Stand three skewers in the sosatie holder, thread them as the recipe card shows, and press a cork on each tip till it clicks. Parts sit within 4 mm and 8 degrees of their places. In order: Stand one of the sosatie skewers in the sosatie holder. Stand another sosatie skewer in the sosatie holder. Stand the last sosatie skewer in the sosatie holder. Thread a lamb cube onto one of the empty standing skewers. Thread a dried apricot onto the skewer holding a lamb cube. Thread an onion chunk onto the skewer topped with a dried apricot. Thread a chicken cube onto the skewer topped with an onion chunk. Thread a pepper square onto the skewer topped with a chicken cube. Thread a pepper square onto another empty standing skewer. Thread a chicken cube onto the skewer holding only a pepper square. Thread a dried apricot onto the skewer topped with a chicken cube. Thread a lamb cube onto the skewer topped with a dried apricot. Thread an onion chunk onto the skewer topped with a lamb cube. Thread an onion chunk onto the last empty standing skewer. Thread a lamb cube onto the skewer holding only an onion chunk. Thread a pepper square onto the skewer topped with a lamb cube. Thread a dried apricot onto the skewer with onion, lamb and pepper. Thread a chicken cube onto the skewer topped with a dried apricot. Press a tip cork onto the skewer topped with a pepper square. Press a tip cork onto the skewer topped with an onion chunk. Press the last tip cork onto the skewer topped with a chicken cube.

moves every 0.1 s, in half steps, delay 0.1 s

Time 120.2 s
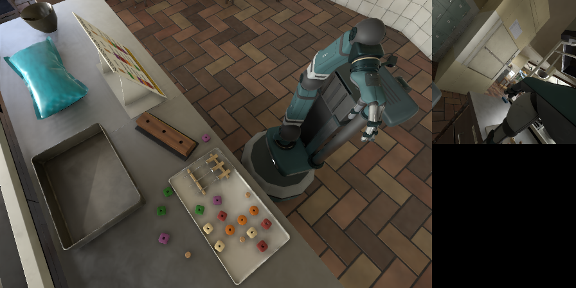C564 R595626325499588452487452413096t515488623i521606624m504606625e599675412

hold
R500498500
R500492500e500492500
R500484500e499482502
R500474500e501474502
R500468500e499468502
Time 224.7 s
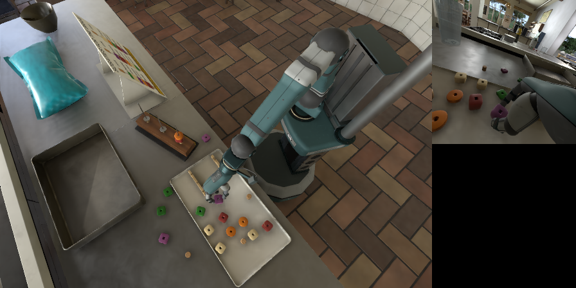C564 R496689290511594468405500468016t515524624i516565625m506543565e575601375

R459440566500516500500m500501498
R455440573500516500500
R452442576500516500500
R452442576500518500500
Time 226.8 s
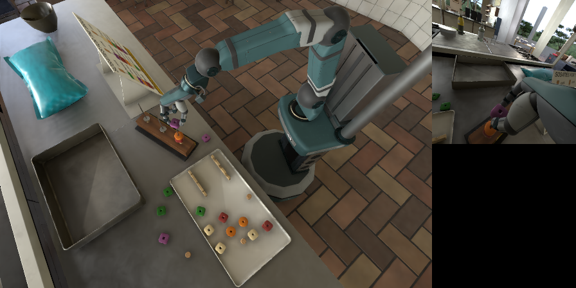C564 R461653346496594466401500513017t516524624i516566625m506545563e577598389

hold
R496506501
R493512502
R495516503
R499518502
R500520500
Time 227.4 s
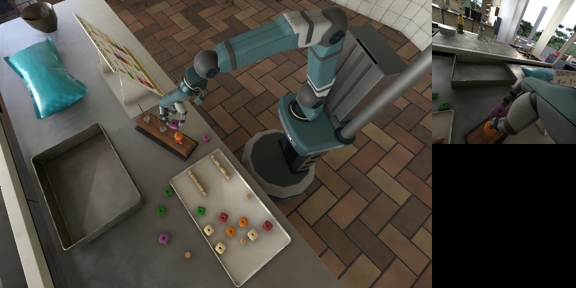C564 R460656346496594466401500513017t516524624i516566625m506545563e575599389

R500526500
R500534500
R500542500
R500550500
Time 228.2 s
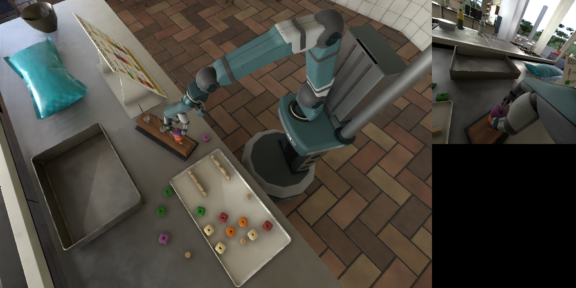C564 R460671346496594466401500513017t516524624i516566625m506545563e573600388

hold
hold
hold
Rt501509498i501492498
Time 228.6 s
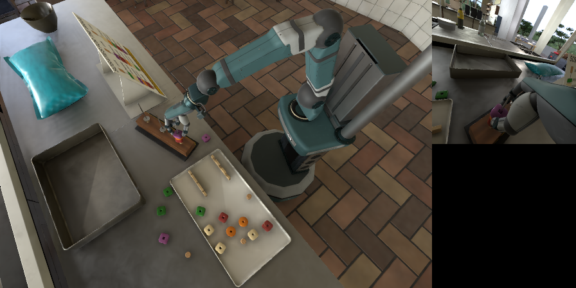C564 R460673346495594466401500513017t516524624i516566625m506545563e572600388

Rt500503500i500497500
Rt500499500i500501500
Rt500497500i500503500
Rt500495500i500505500
Rt500494500i500509500m500499505
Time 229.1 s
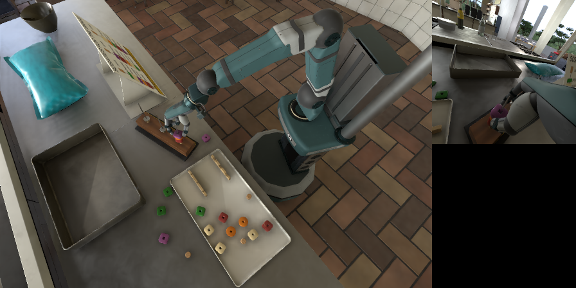C564 R460673346495594466401500513020t516522625i515568626m506545563e572600388

Rt499497500i500506500m500498507
Rm500498507
Rm500500506
Rt500501500m500500505
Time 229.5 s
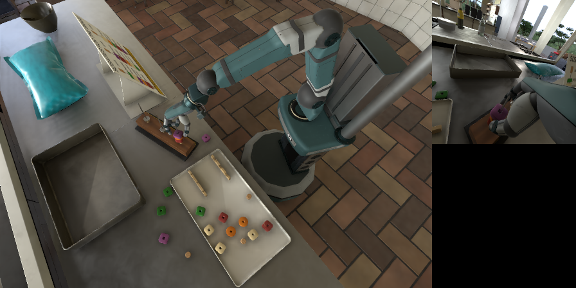C564 R460673346495594466401500513027t515518624i515575626m506543570e572600388

R500496500t500501500
R501486502
R501472502
R505456495
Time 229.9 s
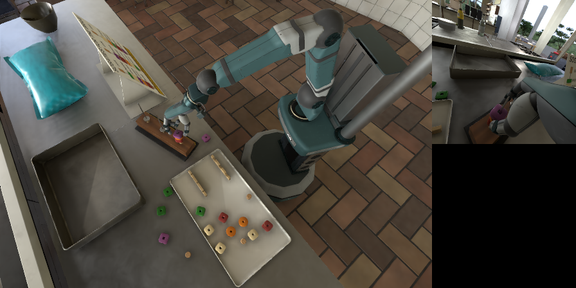C564 R460672346495594466401500513026t515518624i515575626m506543574e573600388

R509446482500496500500
R520450458500490500500
R529464431500486500500
R535488410500482500500
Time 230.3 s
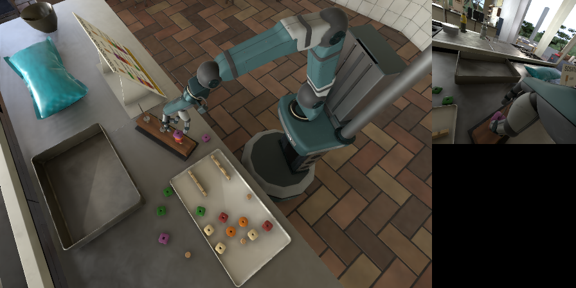C564 R463661340497594466400500509026t515518624i515575626m506543574e576599388

R538510400500480500500
R541528397500478500500
R543536398500478500500
R542538400498480499500
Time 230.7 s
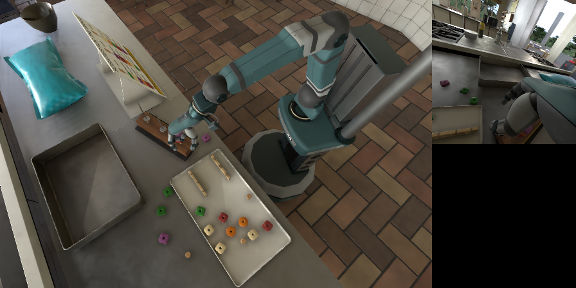C564 R471664320502594466400500494026t515518624i515575626m506543574e575600383

R540540399498480499500
R540542399500480500500
R540542399498480499500
R542542400498482499500
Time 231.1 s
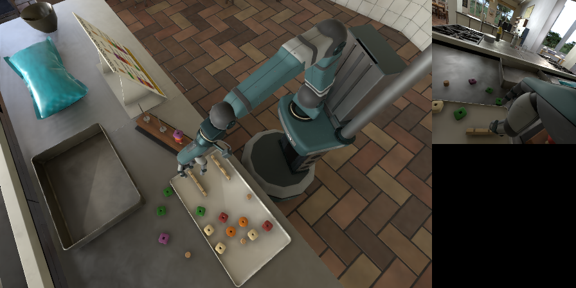C564 R479672300507594467402500479026t515518624i515575626m506543574e571602376

R541542401498482499500
R540542401500482500500
R539540403498484499500
R536536414498486499500
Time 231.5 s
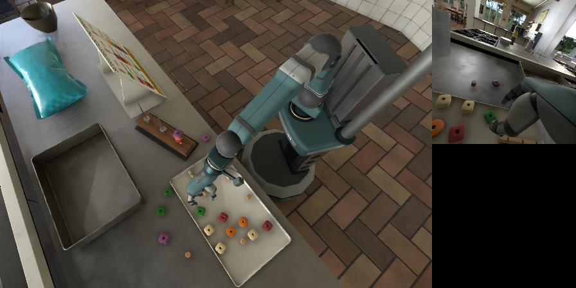C564 R486680282511594468405500468026t515518624i515575626m506543574e568605369

R532530430498488499500
R522520450499492502500
R515512469499494502500
R509506484
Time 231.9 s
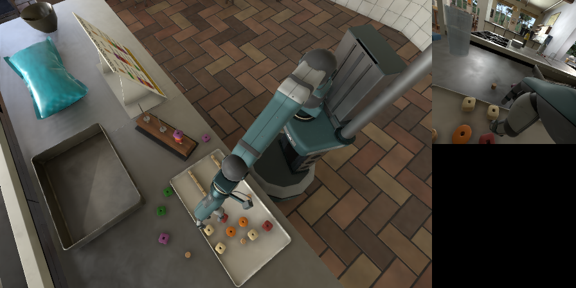C564 R492686267514594469408500460026t515518624i515575626m506543574e566610361

R504502493
hold
hold
hold
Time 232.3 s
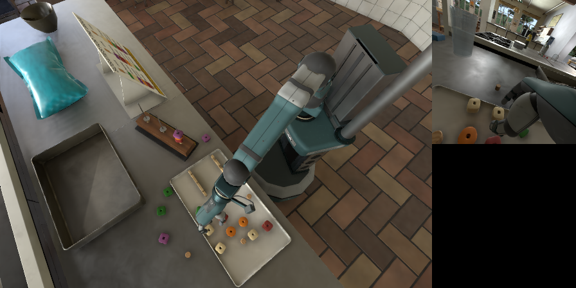C564 R493687265514594469409500458026t515518624i515575626m506543574e566610360

R500500500500500500500
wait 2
R492508498t500503500i500497500
R487518494500502500500t500507499i500493499m500500498
R483528493t500503500i500497500m500500501
R485532494500502500500t500499500i500501500
R490530497
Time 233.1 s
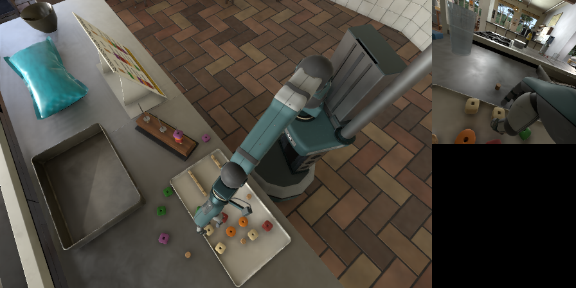C564 R491692264514594469409500459019t515523624i515571625m506543573e563613357

R496522499
hold
hold
hold
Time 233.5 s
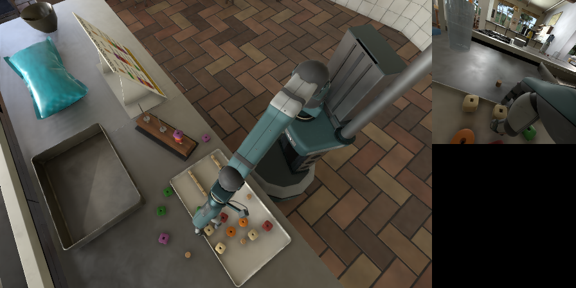C564 R490695264514594469409500459023t515520624i516573625m506543575e562614356

Rt500505500i500495500
hold
Rt500505500i500495500
Rt500504500i500495500
Rt500504500i500495500
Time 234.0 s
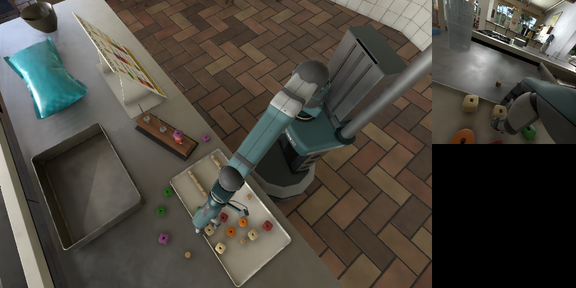C564 R490695264514594469409500459016t515525624i516569626m506543575e562614356

Rt499500500i500499500
Rt500504499i500495499m500500499
Rt501508498i501492497m500500497
Rt501510497i501489497
Rm500500497
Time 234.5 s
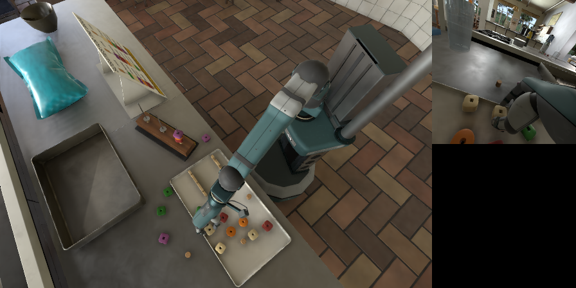C564 R490695264514594469409500459014t515526624i515567626m506543574e562614356

Rt501511498m500500497
Rm500500497
Rm500500497
hold
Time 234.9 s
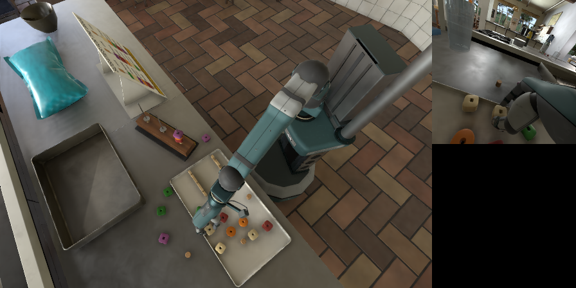C564 R490695264514594469409500459013t515527624i515566625m506543569e562614356

R499492502i501489497m500500497
R499478502
R495462509500502500500t500510497m500500497
R492450523500504500500
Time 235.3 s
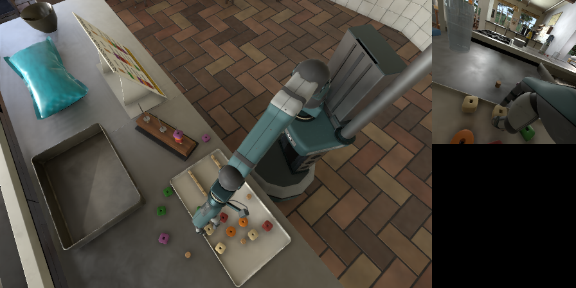C564 R490692264514594469409500460013t516527624i515566625m506543566e563613357

R484444543500508500500m500501498
R478444566500510500500
R472444581500514500500
R470444587500514500500m500501499
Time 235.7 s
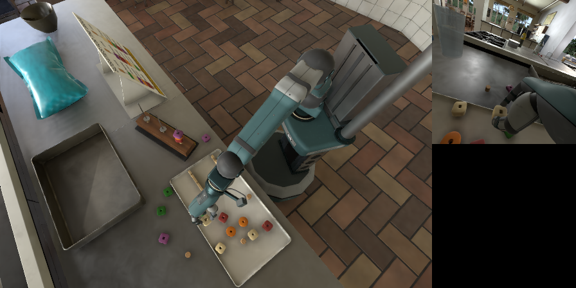C564 R487682272512594468407500464014t515527624i515566625m507544564e565609363

R469444589501516498500
R469442591502516499500
R466444592502516501500
R466446594502516501500
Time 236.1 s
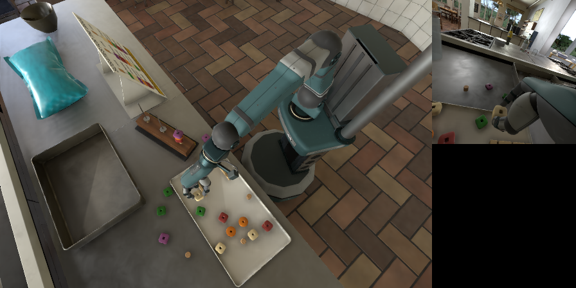C564 R481670290509594466403500475014t515527624i515566625m507545563e570603373

R466450594500518500500
R465454596500518500500
R465458598502518501500
R464462602502520499500
